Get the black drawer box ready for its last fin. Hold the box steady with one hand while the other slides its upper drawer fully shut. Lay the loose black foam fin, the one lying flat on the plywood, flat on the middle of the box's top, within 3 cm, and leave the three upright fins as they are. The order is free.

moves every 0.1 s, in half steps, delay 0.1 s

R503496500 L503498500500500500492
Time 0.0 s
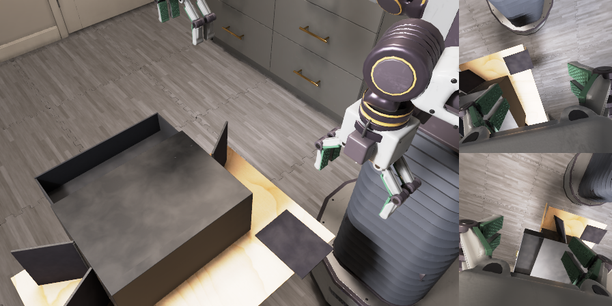C547 R476617449500600500566500425112e532592528 L550625347500600500566500425112e638582300

R509500493500496500500 L505498496501500502500
R518506481500490500500 L505500491504500505476
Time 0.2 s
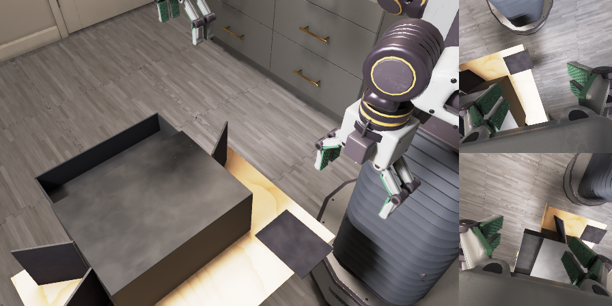C547 R476617449500600500566500425112e532592528 L550625347500600500566500425111e638582300

R530514464500480500500 L506502482510498510500
R539522449500472500500 L509504475514498512468
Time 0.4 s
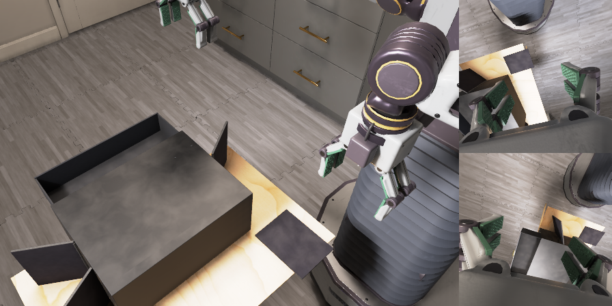C547 R477618448500600500569500427112e532592527 L550625347499600501566502425096e639583299

R546528438500468500500 L508506468517498515500
R549530436498464501500 L508508465519498518464
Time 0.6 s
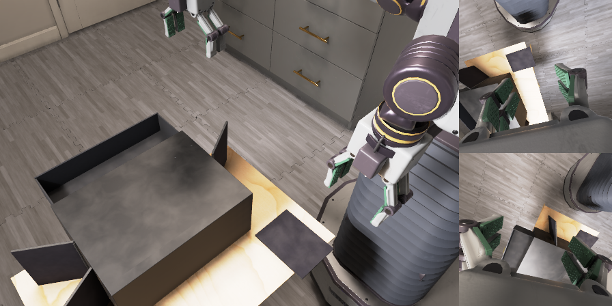C547 R481621442500600500576500435112e531591526 L551626344494600506566509426079e643585296

R550530435498464501500 L510508464519498518500
R552530436500464500500 L511508466519498518466
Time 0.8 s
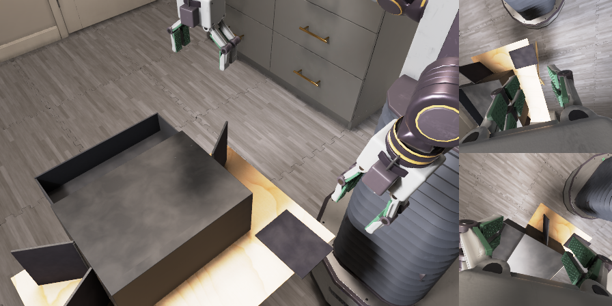C547 R486625435500600500584500446112e530589524 L551627340488598513566518427056e649589293

R552530436500464500500 L510508464519498518500
R550530435497464500500 L509506463519498518474
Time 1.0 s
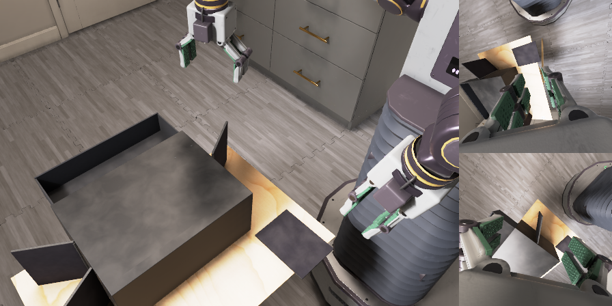C547 R491629428500600501590501457112e528587521 L552628336481596520565528429034e656593290

R549530433497464500500 L510506467519498518500
R550532435498464501500 L508506471517498515487
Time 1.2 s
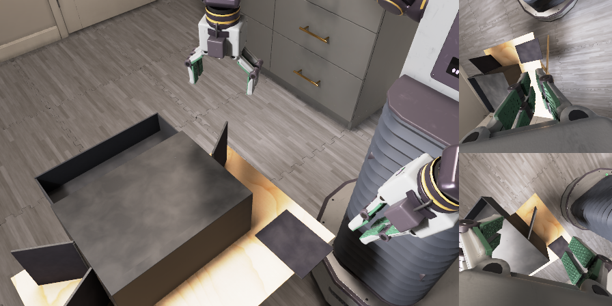C547 R498633419500600500596500474112e526584518 L553630331473592528563539433006e662597288

R550532435500464500500e478470446 L505504478513498510500
R549530436499464498500e479470445 L504500486509498508500
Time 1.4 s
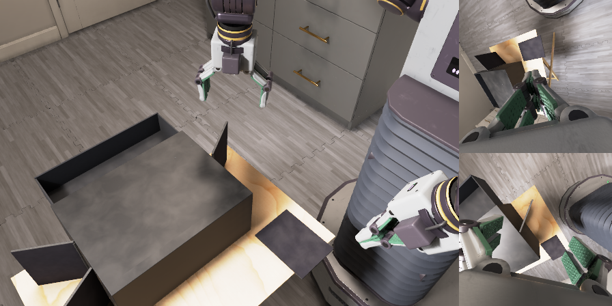C547 R504637412499600501599501487112e524582513 L553631328468589534561546436000e667600286

R549530436497464500500e480474439 L504500492
R550532435498464501500
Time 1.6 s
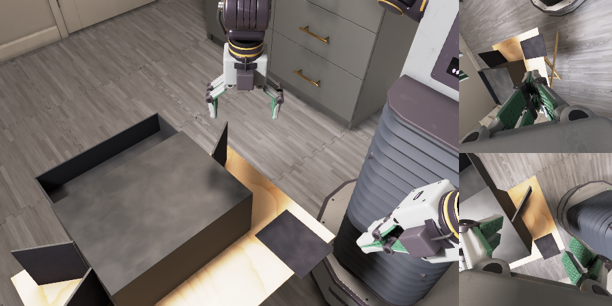C547 R509641405500600501600500501112e521579507 L554631327465587536560550437000e670601286

R549530433498464501500
R548530434497464500500
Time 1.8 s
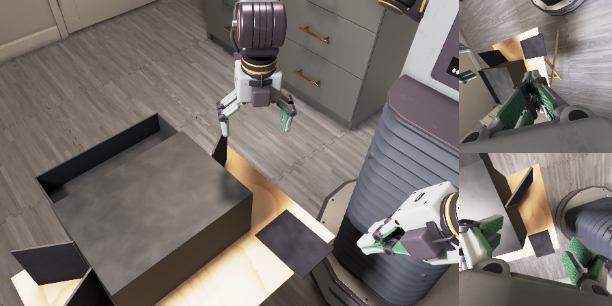C547 R514645398500600501599500514112e519576500 L554631327465587536560550437000e670602286

R548530434497464500500e485486426
R549530436497464500500e488488423
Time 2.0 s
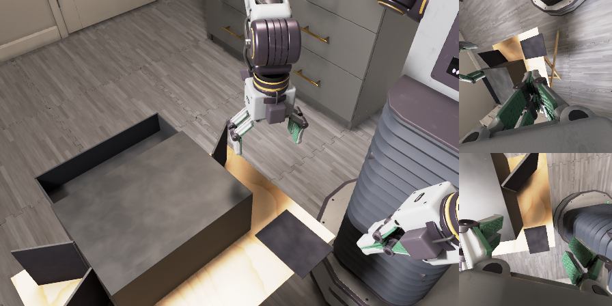C547 R518648393500600500597500525112e517575493 L554631327465587536560550437000e670602286

R547532437500464500500e488496423
R544536440500464500500e489504422
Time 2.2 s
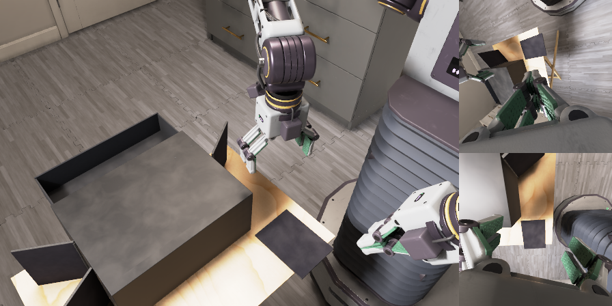C547 R525653384500600500591500541112e516573484 L554631327465587536560550437000e670602286

R539542446497464500500e493508429
R535548454497464500500
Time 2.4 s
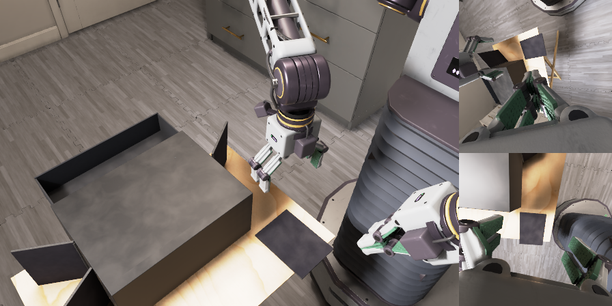C547 R530657377500600501585499553112e515573476 L554631327465587536560550437000e670602286

R530560461498472501500
R527574463498484501500
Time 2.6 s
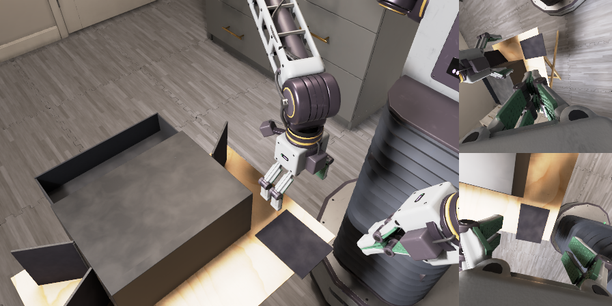C547 R533663373500600501577499564112e514574469 L554631327465587536560550437000e670602286

R521590471e495534442
R512598483497498500500e496538452
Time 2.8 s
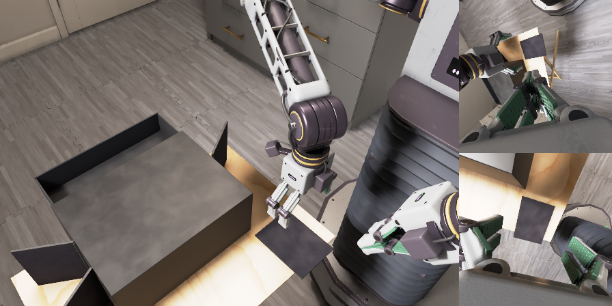C547 R536672369500600501574499567112e514578462 L554631327465587536560550437000e670602286

R505592493e496542462
R500578500e496540472
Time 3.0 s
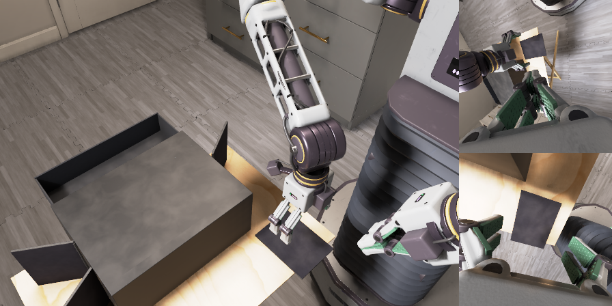C547 R537681367500600501574499568112e514581457 L554631327465587536560550437000e670602286

R500558503e498528481
R498534504e499522488
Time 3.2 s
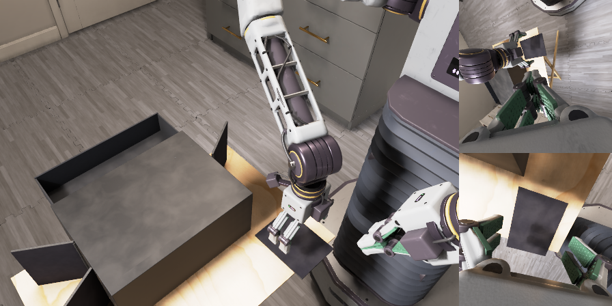C547 R537691367501600500574499568112e513586454 L554631327465587536560550437000e670602286

R500516503e499514493
R501506502
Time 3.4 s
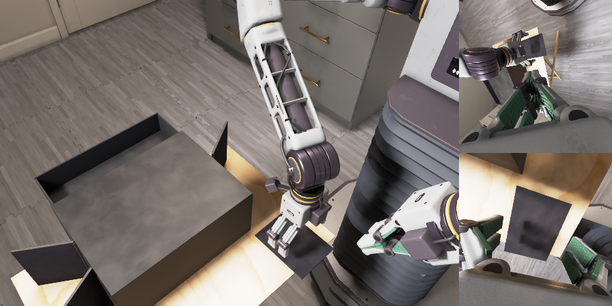C547 R537695367500600500574500567112e513587452 L554631327465587536560550437000e670602286

hold
hold
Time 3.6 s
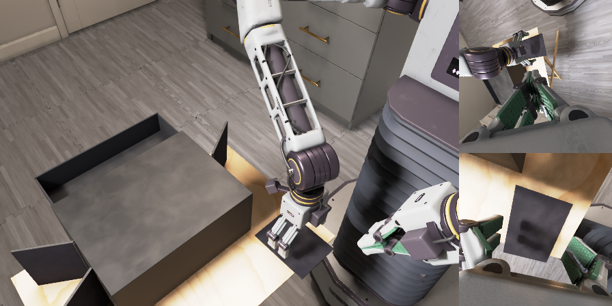C547 R537695367500600500574500567112e513588452 L554631327465587536560550437000e670602286

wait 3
R500494503 L502496503
L504494505
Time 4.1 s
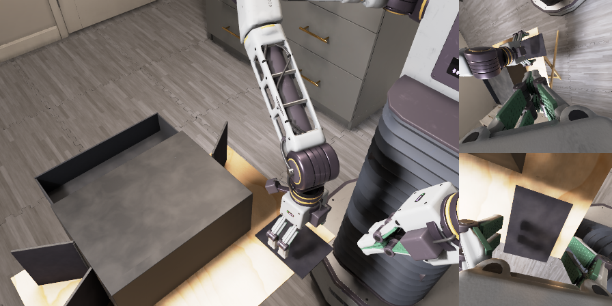C547 R537695367500600500574500567112e513588452 L554631327465587536560550437000e670602286

R501496502
L501496502
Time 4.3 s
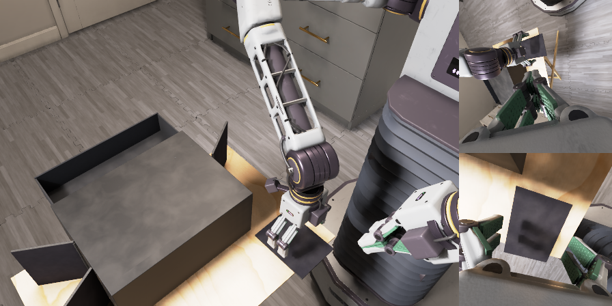C547 R537695367500600500574500567112e513588453 L554631327465587536560550437000e670602286

hold
R501502502
R497520500501502502500
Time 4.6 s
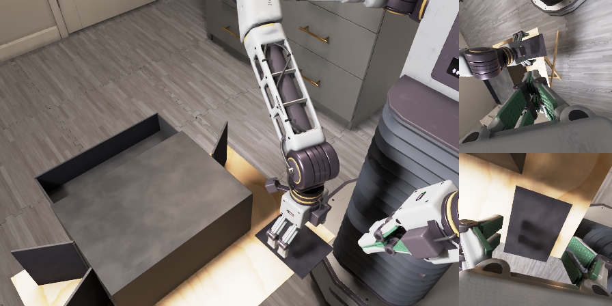C547 R537695367500600500574500567112e513588453 L554631327465587536560550437000e670602286

R494536499
R497536500 L501498502
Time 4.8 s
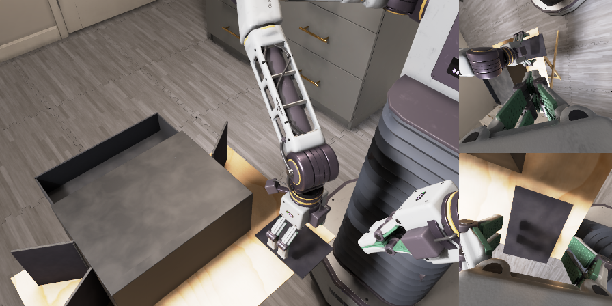C547 R537696367500600500574500567112e513589452 L554631327465587536560550437000e670602286

R501528502
R500518503
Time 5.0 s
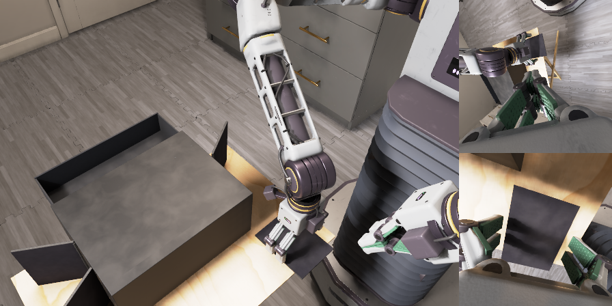C547 R536701367500600501575500567112e513591450 L554631327465587536560550437000e670602286

R500512503
hold
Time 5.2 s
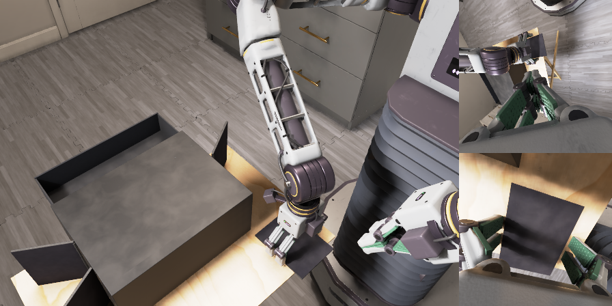C547 R536704367500600501574500567112e513593450 L554631327465587536560550437000e670602286

hold
R501496502500500500492
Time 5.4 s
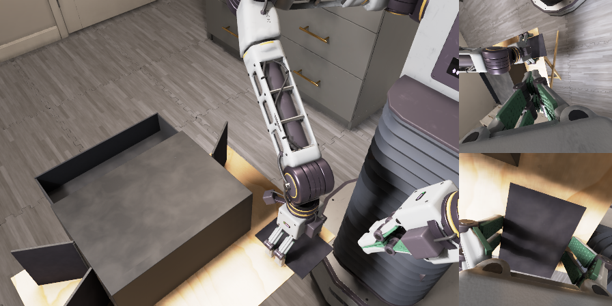C547 R536705367500600500574500567112e513593449 L554631327465587536560550437000e670602286

hold
hold
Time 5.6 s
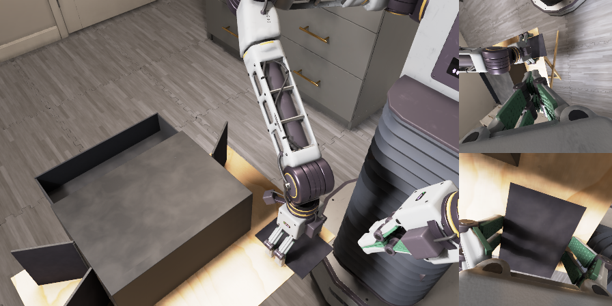C547 R536705367500600500574500567110e513593449 L554631327465587536560550437000e670602286

hold
hold
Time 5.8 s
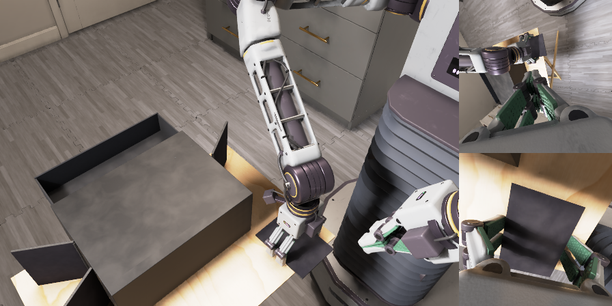C547 R536704367500600500574500567106e513593449 L554631327465587536560550437000e670602286

R501490502500500500497
R501474502e501486502
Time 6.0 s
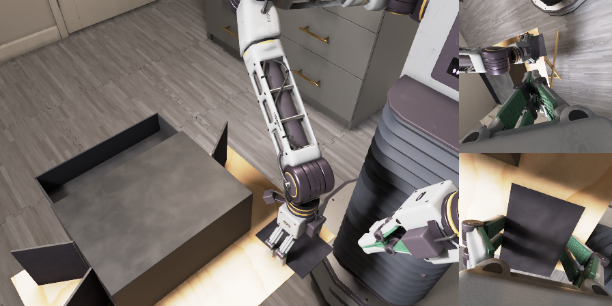C547 R536704367500600500574500567106e513593450 L554631327465587536560550437000e670602286

R500450500e502474506
R500432500e501470514
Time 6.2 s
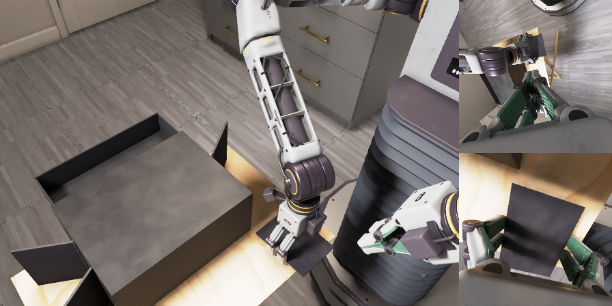C547 R536701367500600500574500567105e513592450 L554631327465587536560550438000e670602286

R501414502e502466522
R501400502e503460526
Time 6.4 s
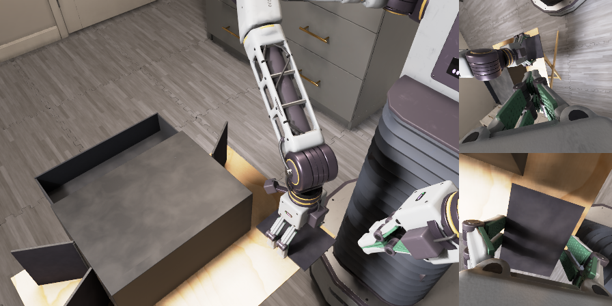C547 R536693367500600500574500567105e513588452 L554631327465587536560550437000e670602286

R501394502500500500500e504460528
R497392500e506462523
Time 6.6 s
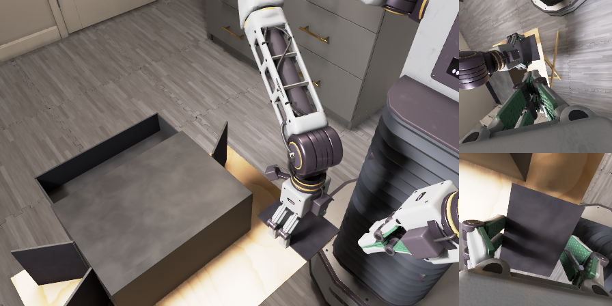C547 R536685367500600500574500567105e513583456 L554631327465587536560550437000e670602286

R486396501e507464525 L496500508
R467402503e507470525 L488504514
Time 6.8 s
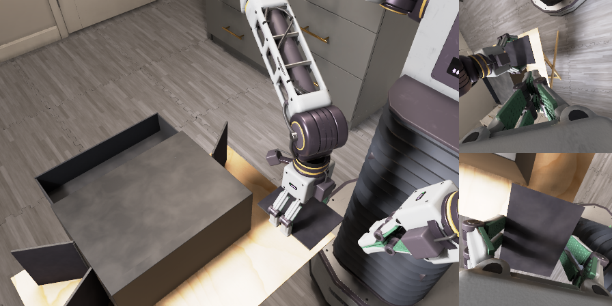C547 R536673367500600500574500567105e514579459 L554631327465587536560550437000e670602286

R444420506e503484526 L477508526
R419444508e499498521 L468512538
